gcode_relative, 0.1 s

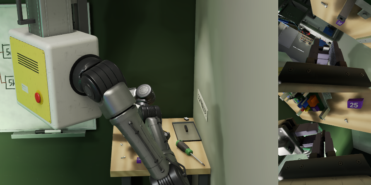R 339 3 121, 19 68 -71, -66 -45 -61, 7. L 362 42 111, -65 -45 -61, 74 -57 -36, 27. Base. Camera -624 -1296 884, 56 75 -34, 80 -61 -2

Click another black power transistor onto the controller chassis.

T1 G91 G1 X4.9 Y0.3 Z0.1 A-1.3 B2.4 C-2.3 S0.1
T2 G91 G1 X-20.9 Y0.8 Z0.9
